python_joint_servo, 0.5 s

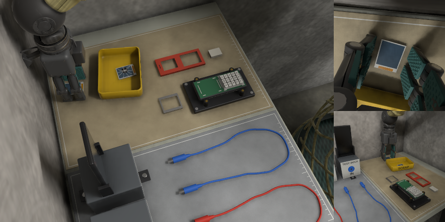R joints 94 -7 18 43 -22 -53 15, 970 -7 18, 1 0 -100, 12 -99 0, 48. Torso joints 715. Base. Camera 747 419 656, 1 -49 -87, -100 0 -1
arm.servo_j([1.648, -0.123, 0.314, 0.750, -0.380, -0.931, 0.264])
arm.gripper.move(0.048)
torso.move(0.715)
base.move(0.000, 0.000, 0.000)

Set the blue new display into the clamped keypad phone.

arm.servo_j([1.649, -0.123, 0.314, 0.756, -0.380, -0.926, 0.265])
arm.gripper.move(0.029)
